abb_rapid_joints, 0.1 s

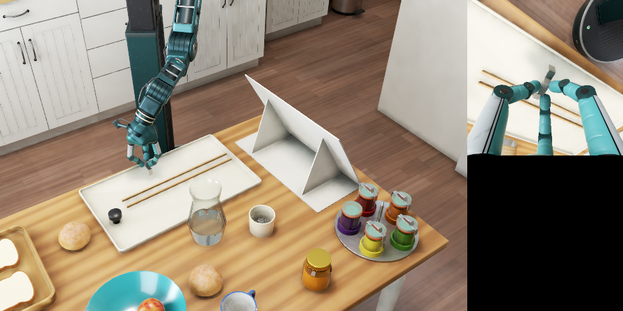R joints 102 36 60 -28 -67 -133, -83 -523 68, 0 0 -100, 82 58 0, 15, tips 0 -17 152, 14 8 151, -14 8 152. Torso joints 678. Base. Camera 165 -1777 1155, 2 76 -65, 100 -2 0
MoveAbsJ [102.3,35.9,60.1,-28.0,-66.8,-133.1], vmax, fine, tool0;
g_MoveTo 15.4;
Set_thumb [0.0,-16.7,152.4];
Set_index [13.6,7.8,151.3];
Set_middle [-13.5,7.8,151.6];
Set_torso [678.1];
Set_base [0.0,0.0,0.0];

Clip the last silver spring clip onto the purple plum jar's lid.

MoveAbsJ [99.4,35.8,69.0,-26.4,-74.9,-138.1], vmax, fine, tool0;
g_MoveTo 0.8;
Set_thumb [0.0,-10.8,150.2];
Set_index [11.7,6.9,150.3];
Set_middle [-8.7,5.3,149.2];
